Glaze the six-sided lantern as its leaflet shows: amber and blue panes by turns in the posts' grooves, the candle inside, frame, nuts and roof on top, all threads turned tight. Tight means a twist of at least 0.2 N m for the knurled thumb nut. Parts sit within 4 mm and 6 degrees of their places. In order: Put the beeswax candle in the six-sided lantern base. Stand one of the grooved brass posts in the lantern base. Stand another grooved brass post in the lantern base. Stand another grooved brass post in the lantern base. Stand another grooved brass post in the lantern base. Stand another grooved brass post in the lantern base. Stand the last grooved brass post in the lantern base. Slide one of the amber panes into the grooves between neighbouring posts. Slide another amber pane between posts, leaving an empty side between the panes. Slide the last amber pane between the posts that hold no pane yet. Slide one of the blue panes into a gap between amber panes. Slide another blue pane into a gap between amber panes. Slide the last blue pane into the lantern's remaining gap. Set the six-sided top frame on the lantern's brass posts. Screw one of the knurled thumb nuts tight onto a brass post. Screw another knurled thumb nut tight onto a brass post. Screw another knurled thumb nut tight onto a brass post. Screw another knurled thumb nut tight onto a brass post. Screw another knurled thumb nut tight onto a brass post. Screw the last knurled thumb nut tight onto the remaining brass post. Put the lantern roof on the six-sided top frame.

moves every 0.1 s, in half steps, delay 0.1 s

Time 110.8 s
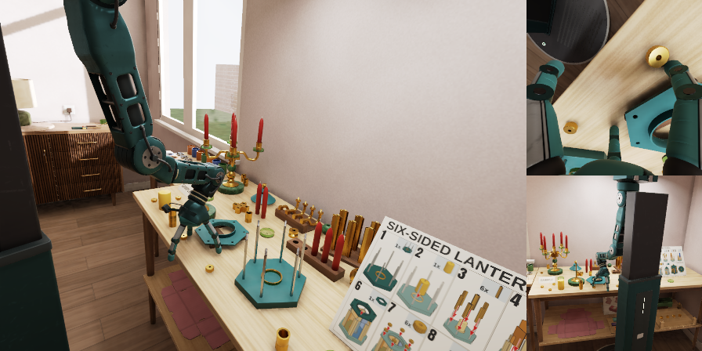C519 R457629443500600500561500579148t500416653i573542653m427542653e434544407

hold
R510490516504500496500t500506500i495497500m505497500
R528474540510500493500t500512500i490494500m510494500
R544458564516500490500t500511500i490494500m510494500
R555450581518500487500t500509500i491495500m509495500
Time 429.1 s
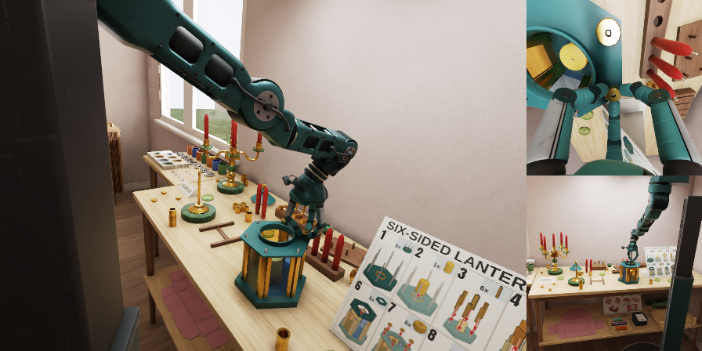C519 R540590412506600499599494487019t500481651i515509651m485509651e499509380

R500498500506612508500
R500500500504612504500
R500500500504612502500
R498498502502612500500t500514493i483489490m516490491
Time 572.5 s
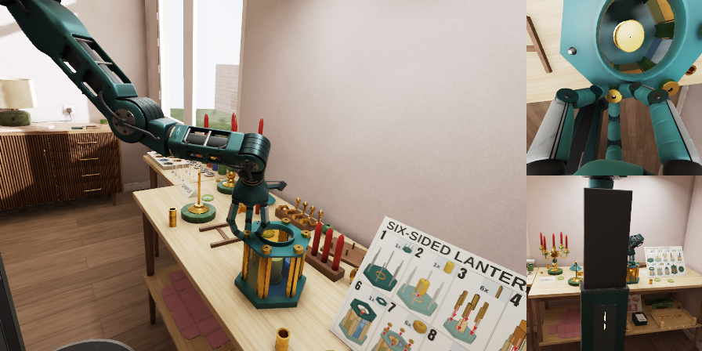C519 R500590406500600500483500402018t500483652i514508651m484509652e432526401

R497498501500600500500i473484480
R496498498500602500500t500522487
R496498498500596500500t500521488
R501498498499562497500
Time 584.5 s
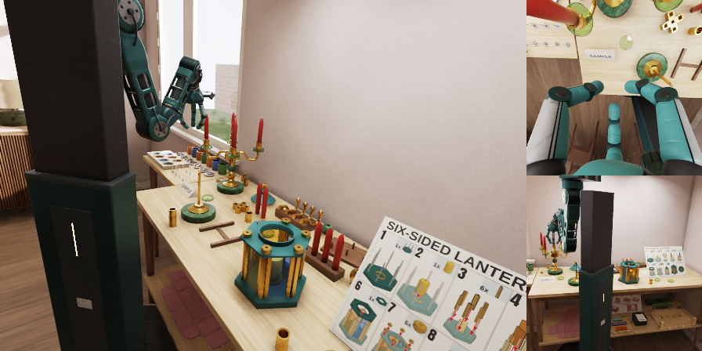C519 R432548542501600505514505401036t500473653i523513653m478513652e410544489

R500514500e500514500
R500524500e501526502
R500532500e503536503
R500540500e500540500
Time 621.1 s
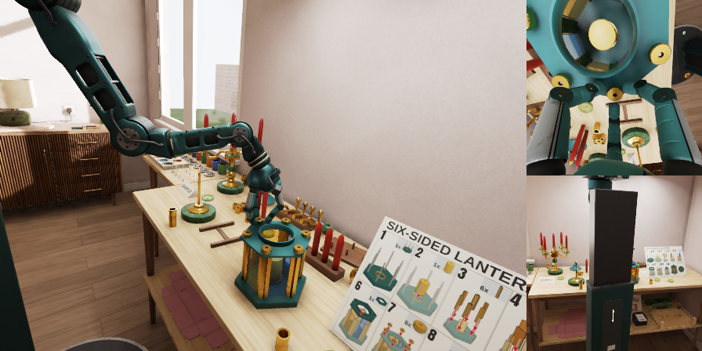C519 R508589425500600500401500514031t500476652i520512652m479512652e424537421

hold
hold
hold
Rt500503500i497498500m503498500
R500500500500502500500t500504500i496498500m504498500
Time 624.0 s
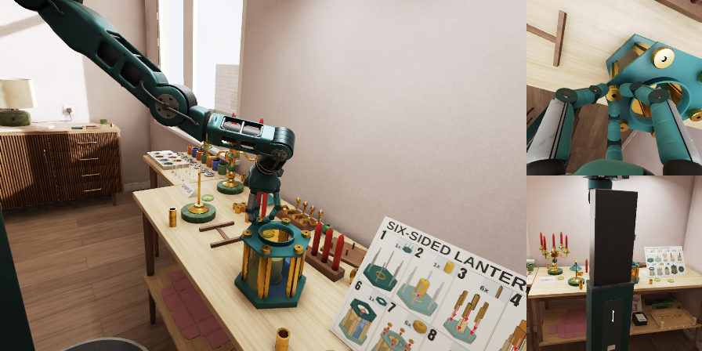C519 R507590425499600499525499403018t500482652i515509652m485509651e448519412

R500498500503616497500i483489489m516490490
R500498500500616497500i483489489m516490490
R499498502500614497500i483489490m516490491
R499498502500614497500i484489490m516489491
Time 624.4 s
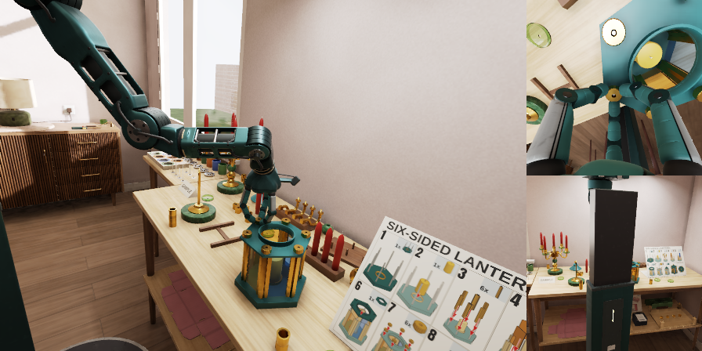C519 R507590425498600500445499417018t500482652i515509651m485509651e432532414

R499496502500616497500i483489490m515489491
R500496500498608496500i483488489m515490490
R502496501498568496500i483488489m515490490
Ri484488490m515490491
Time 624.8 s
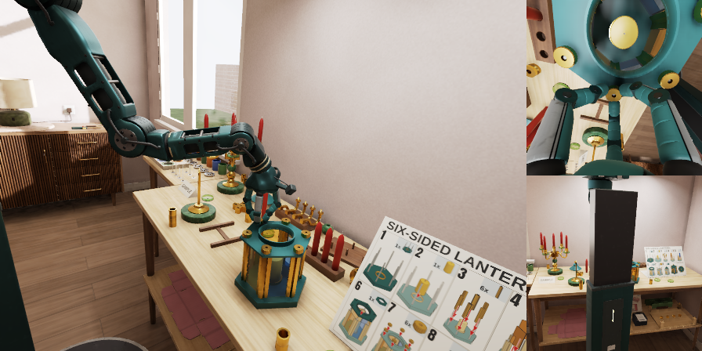C519 R507590425499600501404500473018t500482652i515509652m485508651e425537418

Ri483488490m515490491
R500496500498500499500i483488490m515490491
Rt500510495i489491494m509493495
Ri489491494m509493495
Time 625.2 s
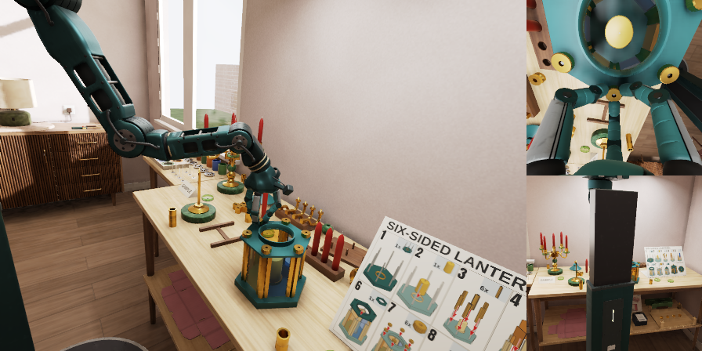C519 R507590425500600500403500475019t500481652i515509652m485509651e424537418

Ri489491493m509493494
Ri489491493m509492494
R500496500i489491493m509492494
R500494500i489491493m509492495
Ri489491493m509492495
Ri490491493m509492495
Ri490490493m510492494
Rt500512494i488489492m512491493
Rt500506497i494494496m506495497
R500494500500498500500t500499500i500500501m500500501
R500492500500474500500i501500500m499501500
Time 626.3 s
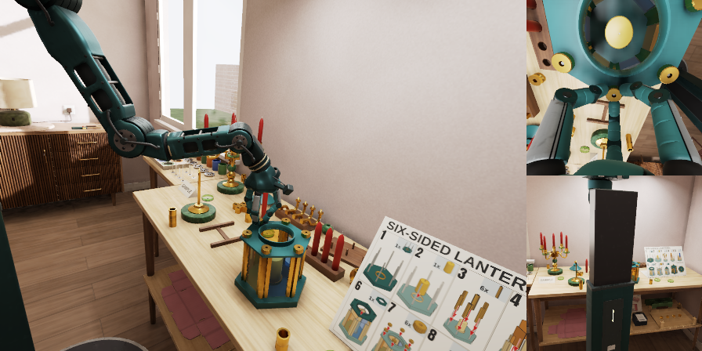C519 R507590425500600500403500474020t500481652i516509652m485509652e425537418

R500490500500432500500t500498500i501501500m499501500
R498492499500402500500t500498500i501501499m498501499
R501494498500390500500t500497500i502501499
R501496498502388501500i503502500m497502500
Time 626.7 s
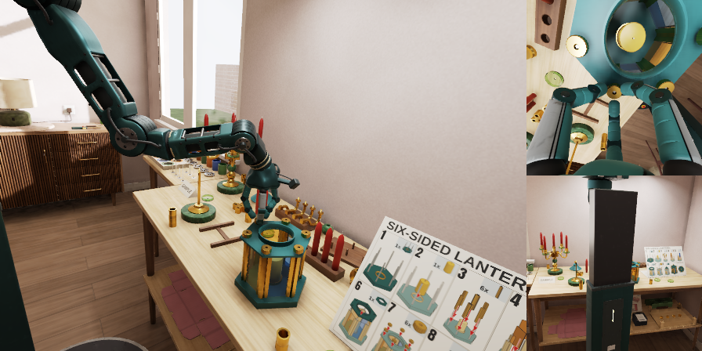C519 R507588425500600500429500429024t500479652i517510652m483510652e430534414

R500498500500386503500t500498501
R500500500499388502500i502501501m498501501
R500500500499388502500
R499498502497388500500t500499500
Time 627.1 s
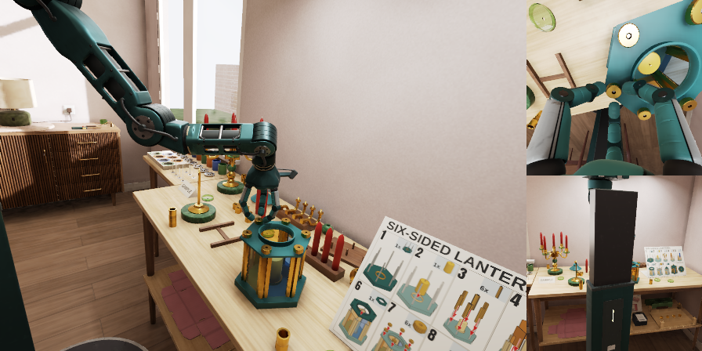C519 R508587425501600499504499400030t500476653i520512652m480512652e444522412

R499498502496388499500m499500500
R499498502493388496500
R497496500492388494500
R496496502494388492500
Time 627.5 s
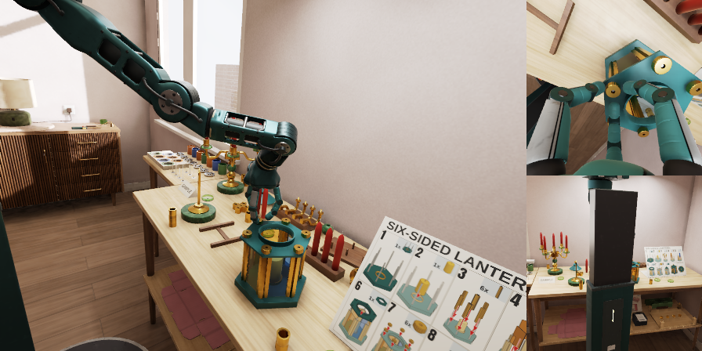C519 R508587425505600497576494436031t500476653i520512653m479512652e455509417

R496498502498388493500
R499500502498388496500
R500500500497388500500
R501502498496388505500
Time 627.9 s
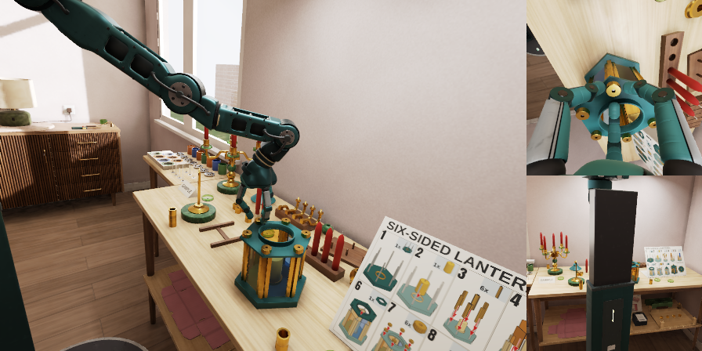C519 R507587425510599502599489513032t500476653i520512653m479512652e456508422

R502508501496388507500
R503510503494388508500
R503512503491388505500
R500508503492414504500
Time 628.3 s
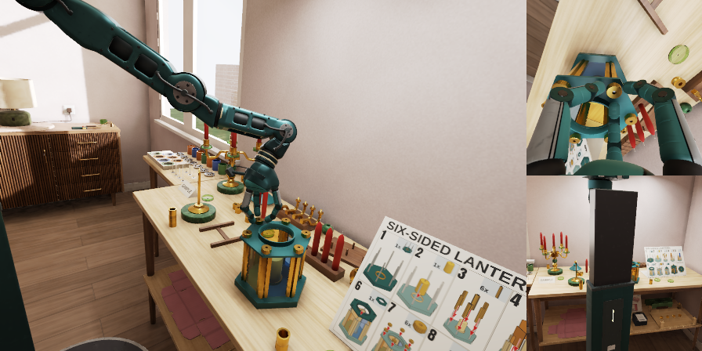C519 R508588425502600504558495582032t500476653i520512653m479512652e453511428

R497504500494456501500
hold
hold
hold
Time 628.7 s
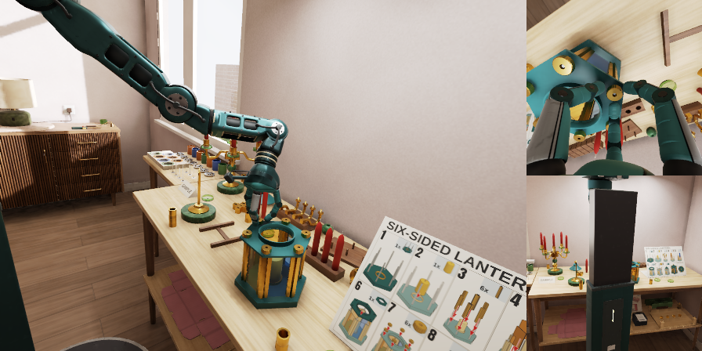C519 R507589425500600501531499595032t500476653i521512653m479512652e450516429

hold
hold
R500502503
R500504503
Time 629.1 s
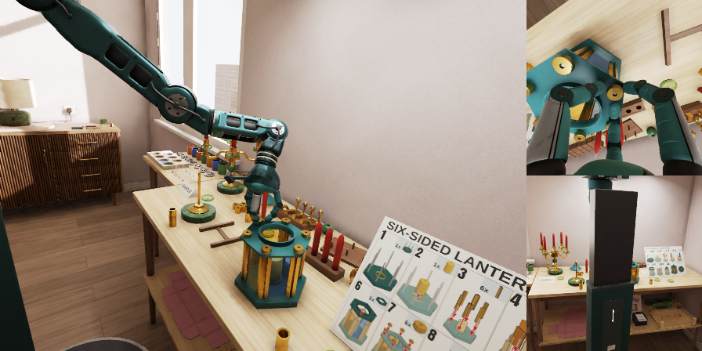C519 R507589425501600501532499595032t500476653i521512653m479512652e450515429

hold
hold
hold
Rt500505500i495497500m504498500
R500498500500502500500
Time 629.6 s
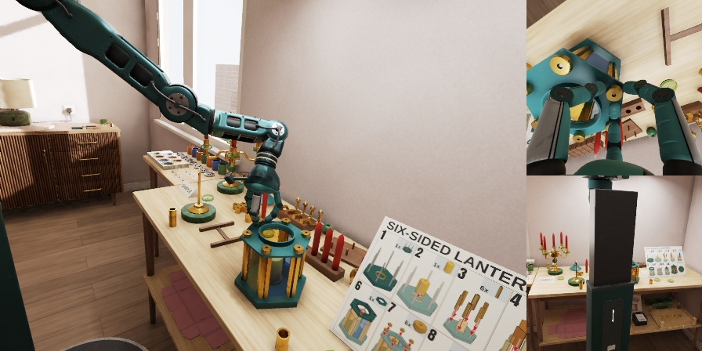C519 R508590425501600501532499595031t500476653i520512653m479512652e450515429

R500498500502504501500t500505500m504497500
R500500500502510501500t500502499i497498499m502499499
R500500500505544497500t500506497i492495496m507496496
R498498499508584494500t500507497i491495495m508495496
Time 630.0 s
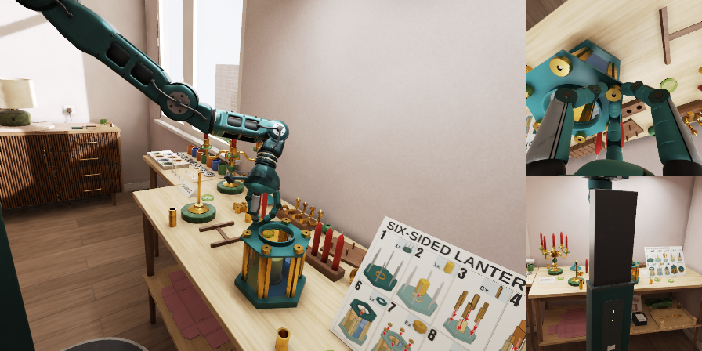C519 R508590425501600502538498592022t500480653i516509653m483510652e452512428

R498498499509606492500t500507497i491495495m508495496
R498496499508610491500t500509496i489494494m510494495
R498496499506612492500t500510495i487493493m512493493
R500496500504612495500t500512494i485491491m514492492
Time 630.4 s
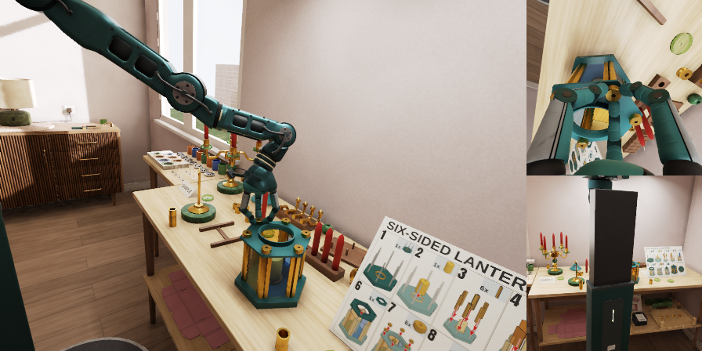C519 R507590425510599504591489540020t500481652i515509652m484509652e455509423

R502496501502612501500t500513494i483490490m516490491
R502496501502612504500t500514493i481489488m518489489
R502496501504612508500
R503498500507612511500i482490489
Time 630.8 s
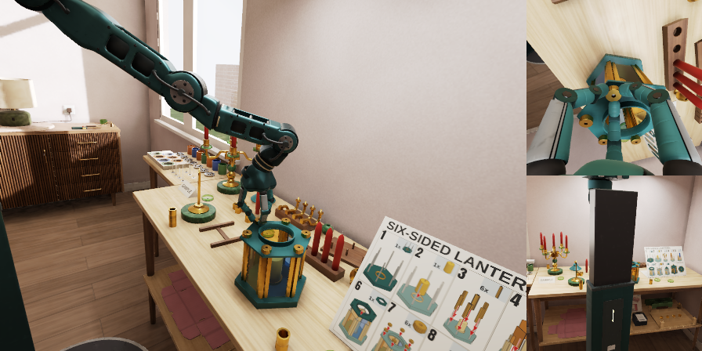C519 R508590425509600496591490460019t500482651i514508652m484509651e456508418

R501498498511612509500t500514494
R501498498510612503500
R500498500507612501500
R499498502504612501500
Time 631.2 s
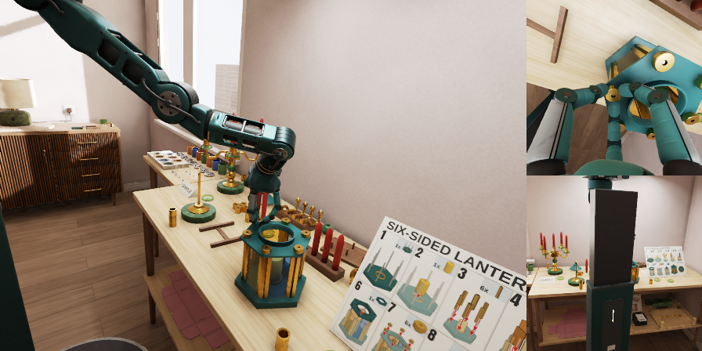C519 R508590425500600498532498405019t500482652i514508652m484509651e447520412

R499500502503610500500
R499498502501612498500
R499498502498612499500
R499498502498612499500i483491490m517490490
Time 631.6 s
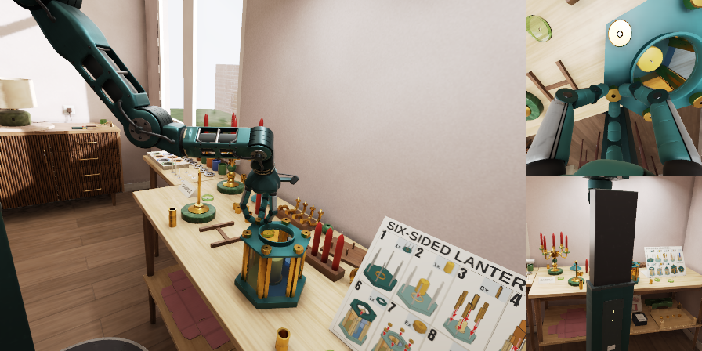C519 R508590425499600500452500412018t500482652i514508652m484509651e432532414

R499498502500612497500
R500498503500604497500
R500498503500566497500
R502498501498526499500
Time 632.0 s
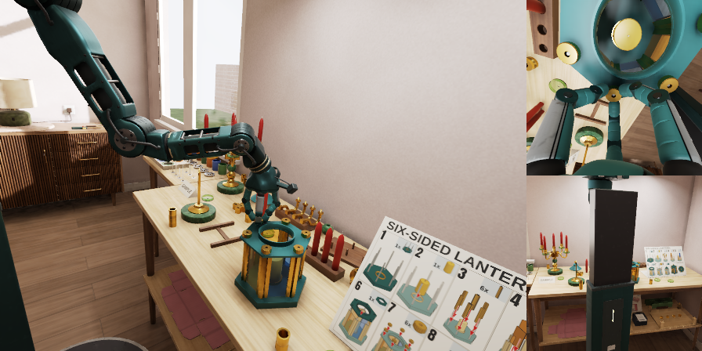C519 R507590425500600501405500470019t500482652i515509652m484509651e424537418

R502498501t500512494m516490491
hold
Rt500509496i487493493m512492494
R502498501499498502500t500503499i495497498m504497498
R502498501499490502500t500499500i501500500m499500500
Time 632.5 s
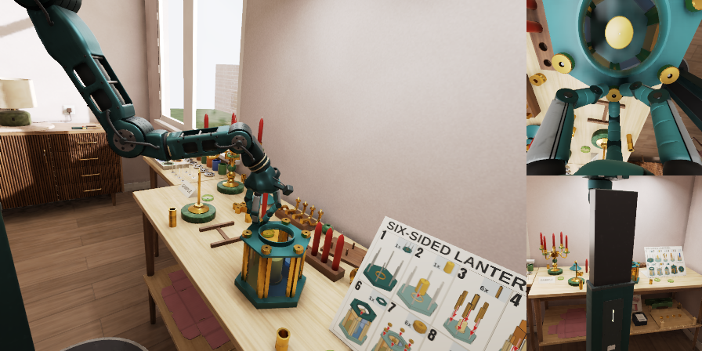C519 R507590425500600501403500475019t500482652i515509652m484509651e425537418

R500494500499456502500t500499500
R500492500499422502500t500498500i501500500m499501500
R500492500500404500500t500498499i501501499m498501499
R498496499500398500500t500497500i502501500m497502500
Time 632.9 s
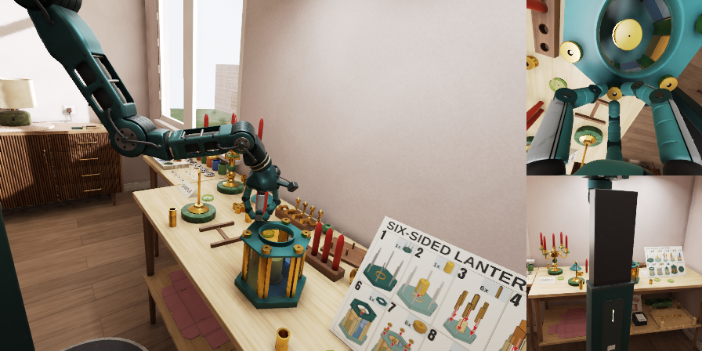C519 R508589425500600500420499440023t500480652i517510652m483510652e429535415

R501500498500398500500t500498500i502501499m499501500
R501506498502398501500t500498500i503501500m499501501
R500510500502398501500t500498500m499501501
R500508500502404501500
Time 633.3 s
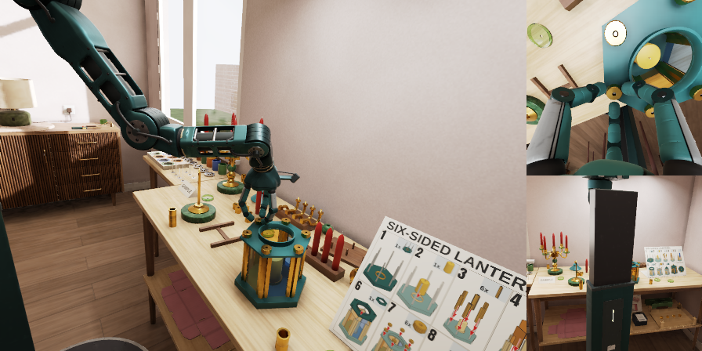C519 R507589425500600500483500401028t500477652i519511652m480511652e440526412

R502506501502440501500i502501501
R502502501m499501500
hold
R498498499500500500500
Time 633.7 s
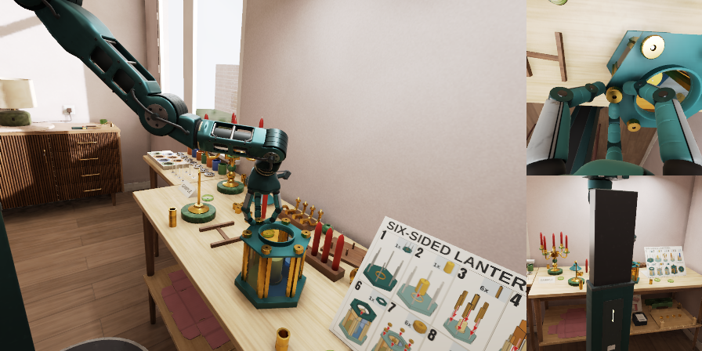C519 R508590425500600500519501402031t500476652i521512652m480512652e446520412

hold
hold
hold
hold
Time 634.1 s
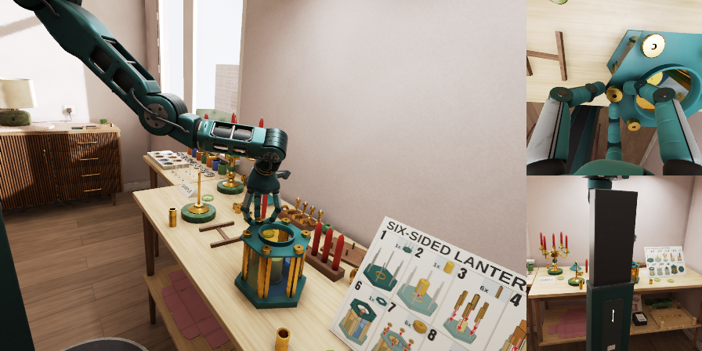C519 R507590425500600501519501402031t500476652i521512652m479512652e446520412

hold
R501500498
R501500498498500499500
hold
